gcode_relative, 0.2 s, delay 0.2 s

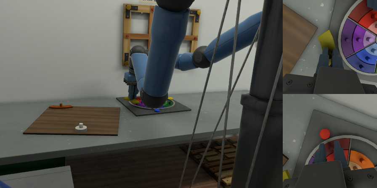R 705 102 63, 32 21 -92, 54 -84 0, 21. L 564 163 78, 21 2 -98, 11 -99 0, 10. Base. Camera -574 552 409, 90 -35 -26, -35 -94 4

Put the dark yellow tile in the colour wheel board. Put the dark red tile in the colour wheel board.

T1 G91 G1 X0.2 Y-29.0 Z2.5 A0.0 B0.0 C0.0 S28.1
T2 G91 G1 X3.7 Y-8.4 Z-0.6 A0.0 B0.0 C0.0 S0.0
